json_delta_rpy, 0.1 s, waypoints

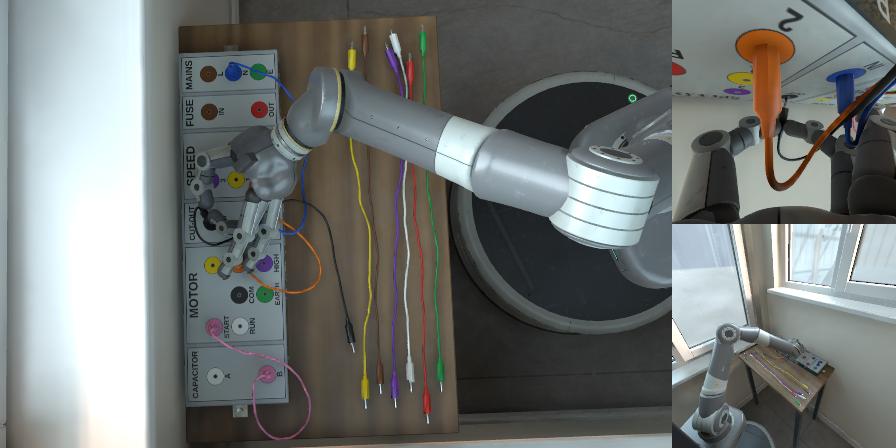R 732 -231 79, 85 14 -51, -11 99 8, 3, tips 0 -16 161, 30 96 176, 0 10 161, -30 95 177. Base. Camera 614 12 1373, -4 -11 -99, -90 43 -1

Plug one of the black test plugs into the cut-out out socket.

{"arm": {"position": {"x": 0.3, "y": 0.2, "z": -6.0}, "rotation": {"roll": 0.1, "pitch": 0.9, "yaw": -0.5}, "grip": 0.00, "thumb": {"thumb_x": 0.0, "thumb_y": 18.0, "thumb_z": -12.0}, "index": {"index_x": 0.0, "index_y": -1.6, "index_z": 0.8}, "middle": {"middle_x": 0.0, "middle_y": -24.0, "middle_z": -16.0}, "ring": {"ring_x": 0.0, "ring_y": -0.8, "ring_z": -0.1}}, "base": {"forward": 0.1, "left": 0.0, "turn_left": 0.1}}
